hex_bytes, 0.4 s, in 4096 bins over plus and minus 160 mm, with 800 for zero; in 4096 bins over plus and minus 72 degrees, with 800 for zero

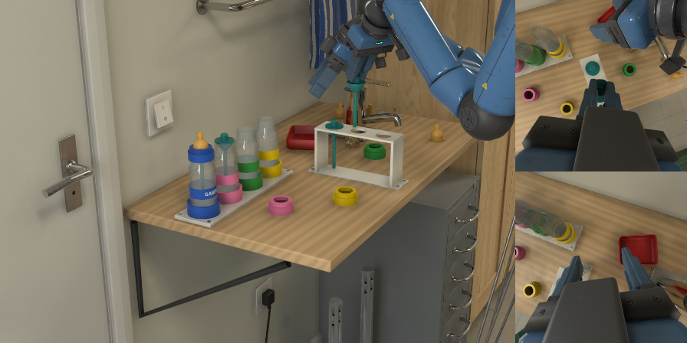R 123 556 1915, -58 82 2, 3 0 100, 65. L 200 490 1785, -25 86 44, 87 1 49, 15. Base. Camera 731, -1 37 93, 100 2 0

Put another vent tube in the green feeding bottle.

8008008008008008004E09A041E79F87E7FB721DC0800800800
